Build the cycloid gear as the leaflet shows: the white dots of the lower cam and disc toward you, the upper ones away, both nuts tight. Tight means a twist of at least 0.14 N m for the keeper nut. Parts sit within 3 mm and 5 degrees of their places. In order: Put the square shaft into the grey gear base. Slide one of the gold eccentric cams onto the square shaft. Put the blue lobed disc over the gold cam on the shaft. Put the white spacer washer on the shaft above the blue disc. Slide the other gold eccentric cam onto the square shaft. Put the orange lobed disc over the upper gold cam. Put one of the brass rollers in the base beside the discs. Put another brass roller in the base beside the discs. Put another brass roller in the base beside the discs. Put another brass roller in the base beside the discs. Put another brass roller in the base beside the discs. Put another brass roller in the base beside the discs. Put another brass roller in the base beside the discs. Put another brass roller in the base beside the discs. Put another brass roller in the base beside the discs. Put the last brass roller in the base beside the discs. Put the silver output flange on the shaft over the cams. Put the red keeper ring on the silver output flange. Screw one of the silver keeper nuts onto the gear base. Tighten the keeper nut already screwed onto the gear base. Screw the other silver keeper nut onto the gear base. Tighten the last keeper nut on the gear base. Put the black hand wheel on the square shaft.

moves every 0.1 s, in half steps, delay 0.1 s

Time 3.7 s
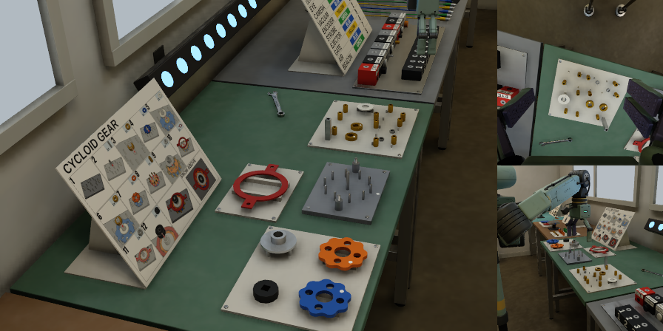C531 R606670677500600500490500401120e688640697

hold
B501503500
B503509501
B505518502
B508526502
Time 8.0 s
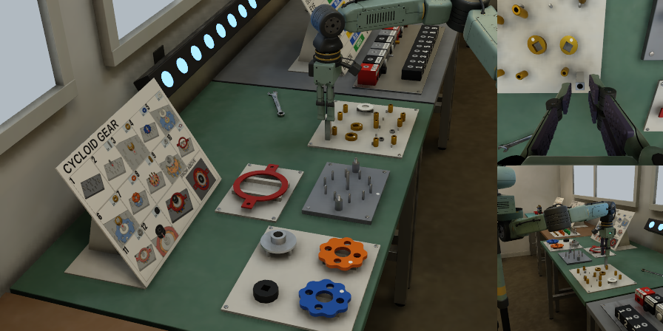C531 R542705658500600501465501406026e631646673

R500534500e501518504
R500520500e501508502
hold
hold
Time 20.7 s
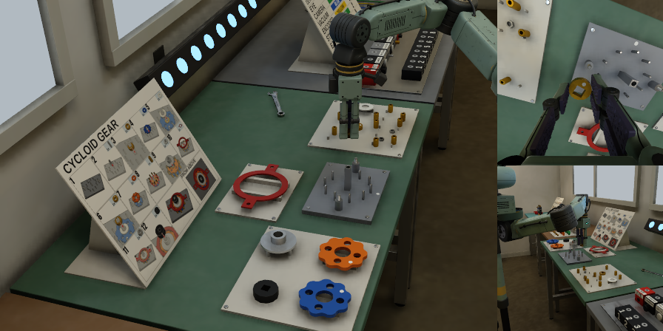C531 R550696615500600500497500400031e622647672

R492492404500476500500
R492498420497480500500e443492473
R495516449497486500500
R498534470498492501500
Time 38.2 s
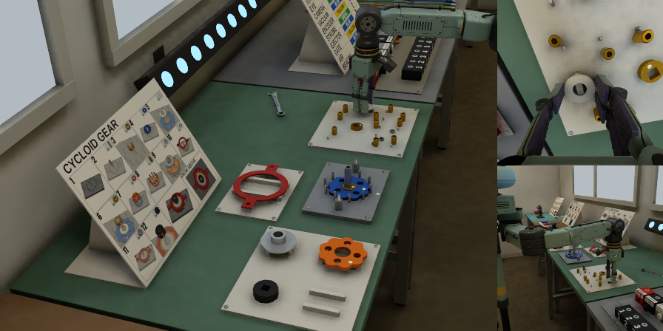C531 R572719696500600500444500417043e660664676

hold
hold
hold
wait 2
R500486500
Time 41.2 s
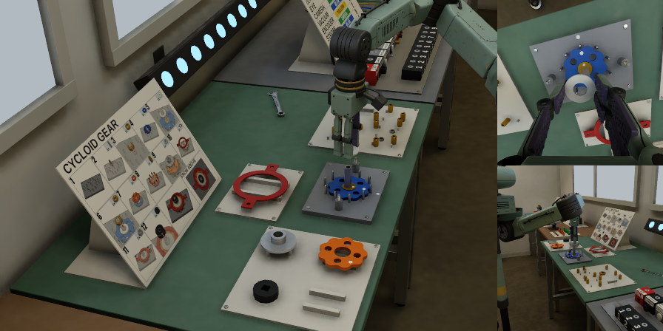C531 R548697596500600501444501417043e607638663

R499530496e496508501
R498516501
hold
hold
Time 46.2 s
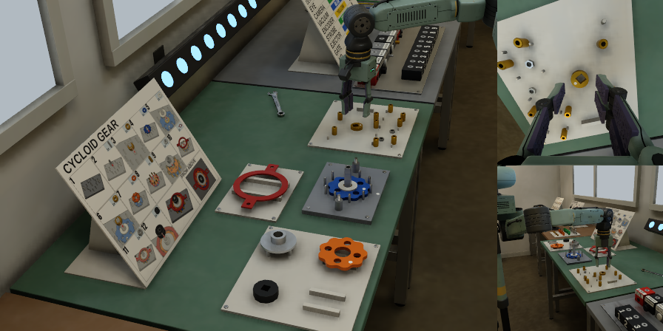C531 R563711672500600500419500559045e653645674

hold
R500500500
hold
R500502500
R500510500
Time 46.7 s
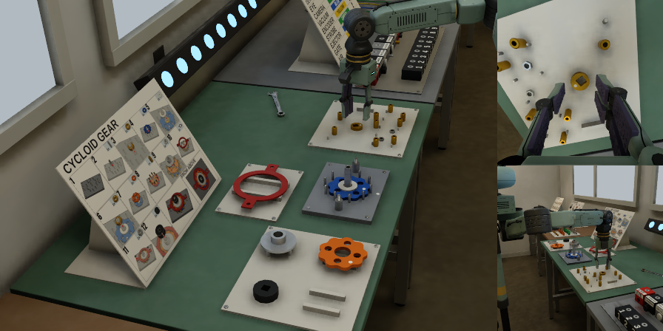C531 R563713672500600500419500559045e653646674

R500520503500498500500
R498530501
R500534500
R500526500
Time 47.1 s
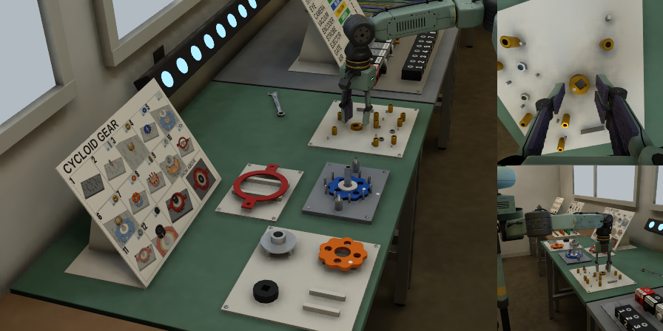C531 R563718672500600500418500558045e653649674

R500514500
R500506500
hold
hold
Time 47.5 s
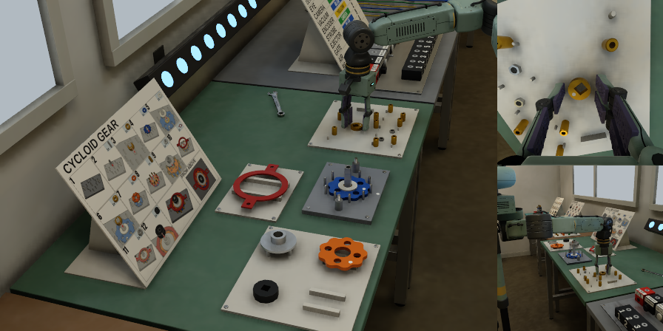C531 R563721672500600500418500558045e653651675

R500500500500500500482
hold
hold
hold
hold
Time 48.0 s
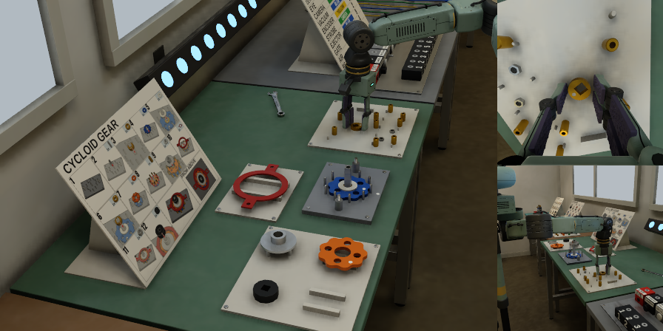C531 R563721672500600500418500558035e653651675

hold
hold
hold
R500488500
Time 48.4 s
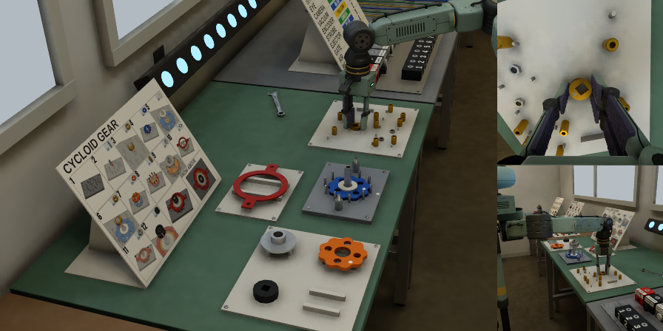C531 R563721672500600500418500558031e653651675

R500472500
R500446500e502468493
R502426499e504456489
R498418491500492500500
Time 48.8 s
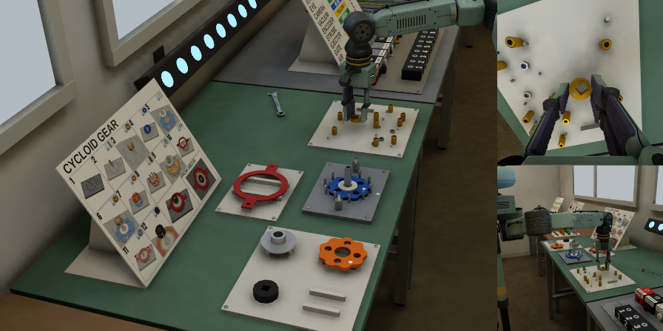C531 R563712672500600500418500558031e653647674

R495426478500478500500
R491452455499456498500
R487476435500434497500
R482490421500420500500e471504503
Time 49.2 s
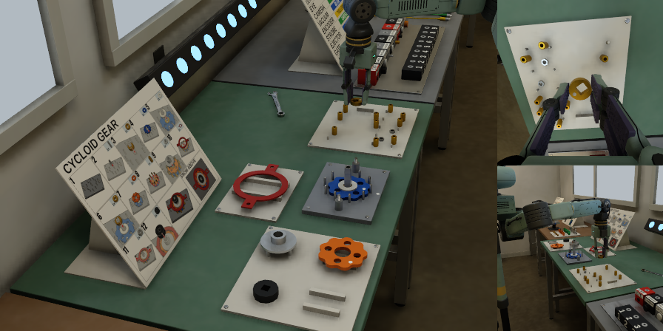C531 R562699665500600500407500536031e652641673

R483494415500416500500e466506503
R483494412499414498500e459510504
R484494414499414498500e453512503
R483496412499412498500e450514503
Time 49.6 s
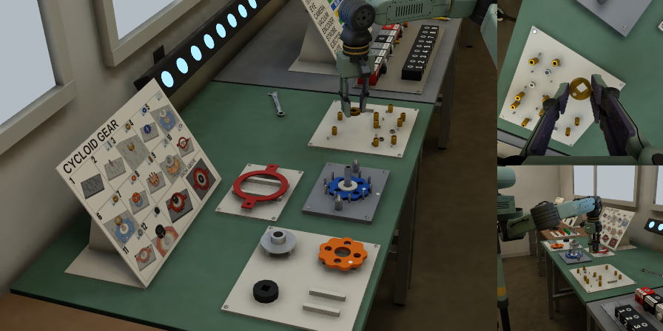C531 R558697646500600501404500473031e645643673

R483494415500414500500e445514500
R483494415497414500500e439514497
R483494415499416498500e438512495
R483496415500416500500e431514490
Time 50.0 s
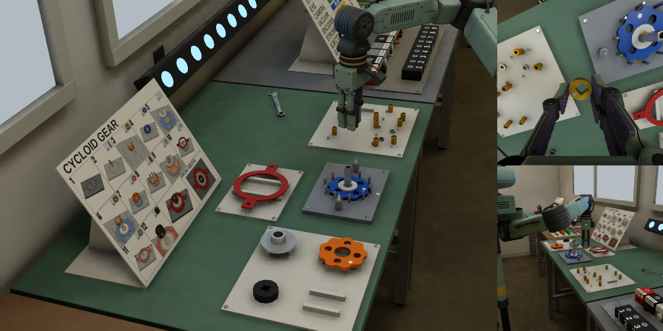C531 R554696627500600500441500419031e632645673

R483496412500414500500e427512486
R483494415499414498500e426510481
R483494415499414498500e424508476
R483496422498422501500
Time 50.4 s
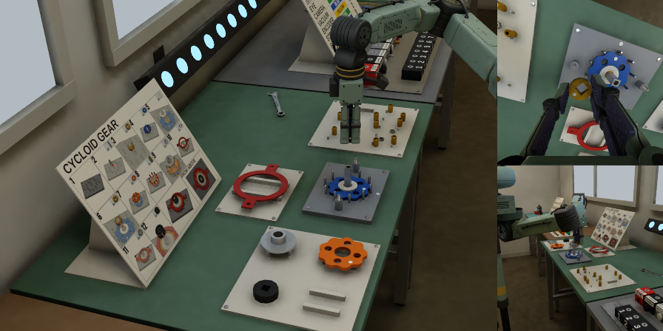C531 R550695608501600501503501400031e616648670

R486500431498430501500
R491516450500450500500
R495532470500470500500
R498536489
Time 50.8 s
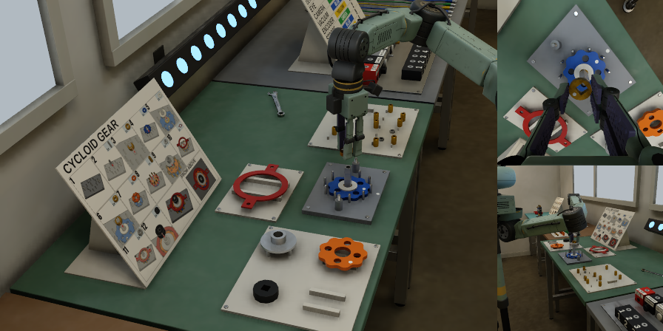C531 R547697595500600501547501412031e602651665

R500530497e500514503
R500516500500500500500e503504503
Re501502502
hold
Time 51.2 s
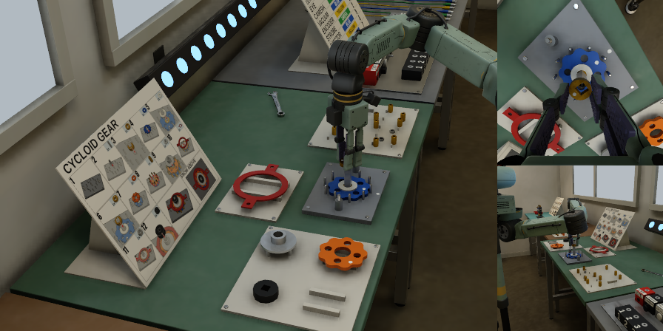C531 R547702594500600501550500413031e601654665

hold
R500504500500496500500
R500510500500492500500
R500514500
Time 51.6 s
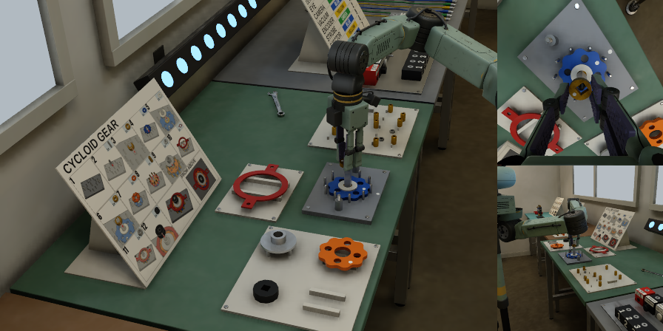C531 R547703594500600501551500414031e601654665

R500516500
R500526500
R500536500e504512505
R498542501
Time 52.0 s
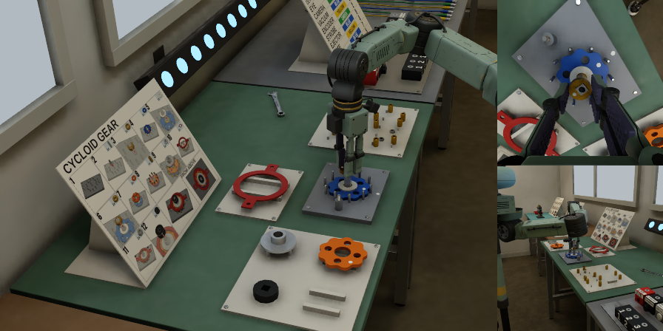C531 R547708594500600500552500415031e601657665

R501540502
R501532502
R500520500
hold
